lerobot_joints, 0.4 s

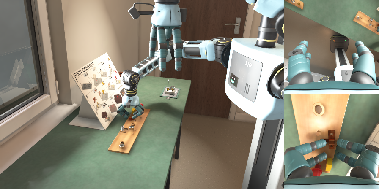R joints 79 58 -99 89 -96 72 -133, 493 -321 5, -1 0 -100, 97 -24 -1, 21, tips 19 -19 109, 19 18 109, -19 18 109, -19 -19 109. L joints 150 25 -127 71 -40 104 -56, 468 187 452, 0 0 -100, 0 -100 0, 112, tips 19 66 131, 19 -66 131, -19 -66 131, -19 66 131. Torso joints 576. Base. Camera 629 797 617, -16 -91 -39, -99 16 2
{"right_j1.pos": 78.9, "right_j2.pos": 57.7, "right_j3.pos": -99.3, "right_j4.pos": 89.3, "right_j5.pos": -96.1, "right_j6.pos": 71.6, "right_j7.pos": -132.9, "right_grip.pos": 19, "right_thumb_x.pos": 18.6, "right_thumb_y.pos": -18.5, "right_thumb_z.pos": 108.9, "right_index_x.pos": 18.6, "right_index_y.pos": 18.4, "right_index_z.pos": 109.2, "right_middle_x.pos": -18.6, "right_middle_y.pos": 18.5, "right_middle_z.pos": 109.4, "right_ring_x.pos": -18.6, "right_ring_y.pos": -18.6, "right_ring_z.pos": 109.2, "left_j1.pos": 149.5, "left_j2.pos": 25.4, "left_j3.pos": -126.9, "left_j4.pos": 70.7, "left_j5.pos": -40.4, "left_j6.pos": 104.4, "left_j7.pos": -56.2, "left_grip.pos": 100, "left_thumb_x.pos": 18.6, "left_thumb_y.pos": 66.1, "left_thumb_z.pos": 131.0, "left_index_x.pos": 18.6, "left_index_y.pos": -66.1, "left_index_z.pos": 131.0, "left_middle_x.pos": -18.6, "left_middle_y.pos": -66.1, "left_middle_z.pos": 131.0, "left_ring_x.pos": -18.6, "left_ring_y.pos": 66.1, "left_ring_z.pos": 131.0, "t1.pos": 576.2, "forward.pos": 0.0, "left.pos": 0.0, "turn_left.pos": 0.0}

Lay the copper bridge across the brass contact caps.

{"right_j1.pos": 78.4, "right_j2.pos": 57.5, "right_j3.pos": -99.4, "right_j4.pos": 88.9, "right_j5.pos": -96.3, "right_j6.pos": 71.1, "right_j7.pos": -133.0, "right_grip.pos": 14, "right_thumb_x.pos": 18.6, "right_thumb_y.pos": -14.1, "right_thumb_z.pos": 109.4, "right_index_x.pos": 18.6, "right_index_y.pos": 13.4, "right_index_z.pos": 109.2, "right_middle_x.pos": -18.6, "right_middle_y.pos": 13.5, "right_middle_z.pos": 109.4, "right_ring_x.pos": -18.6, "right_ring_y.pos": -13.6, "right_ring_z.pos": 109.1, "left_j1.pos": 149.4, "left_j2.pos": 25.3, "left_j3.pos": -126.9, "left_j4.pos": 70.6, "left_j5.pos": -40.4, "left_j6.pos": 104.4, "left_j7.pos": -56.2, "left_grip.pos": 100, "left_thumb_x.pos": 18.6, "left_thumb_y.pos": 66.1, "left_thumb_z.pos": 131.0, "left_index_x.pos": 18.6, "left_index_y.pos": -66.1, "left_index_z.pos": 131.0, "left_middle_x.pos": -18.6, "left_middle_y.pos": -66.1, "left_middle_z.pos": 131.0, "left_ring_x.pos": -18.6, "left_ring_y.pos": 66.1, "left_ring_z.pos": 131.0, "t1.pos": 576.2, "forward.pos": -0.2, "left.pos": 0.1, "turn_left.pos": 0.0}
